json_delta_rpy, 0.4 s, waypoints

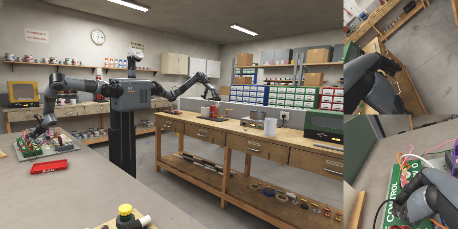R -288 -654 79, -4 -77 -64, -96 21 -19, 0, tips 19 37 123, 23 47 123, 6 45 63, -13 42 57. L 333 637 356, 0 0 -100, -100 0 0, 96, tips 17 13 122, 29 -106 123, 6 -107 125, -18 -107 121. Base. Camera 1393 -836 503, -72 68 -17, 69 73 2

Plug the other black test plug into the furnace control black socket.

{"right": {"position": {"x": -1.0, "y": -2.0, "z": 0.0}, "rotation": {"roll": -0.1, "pitch": 0.0, "yaw": 0.0}, "thumb": {"thumb_x": -0.3, "thumb_y": 13.6, "thumb_z": -4.6}, "index": {"index_x": -0.5, "index_y": -8.7, "index_z": -4.0}, "middle": {"middle_x": 0.0, "middle_y": 0.0, "middle_z": -0.1}, "ring": {"ring_x": 0.0, "ring_y": 1.0, "ring_z": 0.0}}, "left": {"position": {"x": -0.8, "y": -1.1, "z": 1.0}, "rotation": {"roll": 0.0, "pitch": -0.1, "yaw": 0.0}}, "base": {"forward": 0.2, "left": 0.0, "turn_left": 0.0}}
